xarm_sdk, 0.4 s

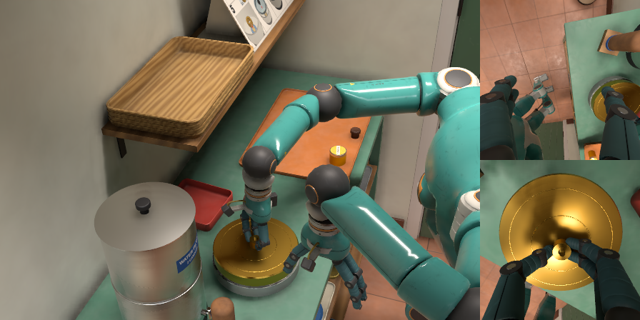R 550 104 84, 7 1 -100, 51 -86 3, 16, tips 0 -16 144, 12 17 146, -12 17 146. L 384 338 227, 0 0 -100, 92 -40 0, 126, tips 0 75 145, 12 -74 147, -12 -74 147. Camera 372 1082 1087, 16 -78 -61, -99 -16 -6
right.set_servo_cartesian([549.8, 104.3, 84.4, 178.5, -3.5, 30.6])
right.set_gripper_position(110)
right.move_thumb(0.0, -16.5, 144.3)
right.move_index(11.5, 16.6, 145.5)
right.move_middle(-11.5, 17.2, 145.8)
left.set_servo_cartesian([384.0, 337.5, 227.0, -180.0, 0.0, 66.2])
left.set_gripper_position(850)
left.move_thumb(0.0, 75.1, 145.4)
left.move_index(11.5, -74.0, 146.6)
left.move_middle(-11.5, -74.0, 146.6)

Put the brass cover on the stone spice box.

right.set_servo_cartesian([549.7, 103.8, 78.1, 178.5, -3.6, 30.6])
right.set_gripper_position(13)
right.move_thumb(0.0, -10.0, 141.7)
right.move_index(11.5, 11.1, 143.5)
right.move_middle(-11.5, 11.1, 143.7)
left.set_servo_cartesian([383.7, 337.4, 227.2, -180.0, 0.0, 66.2])
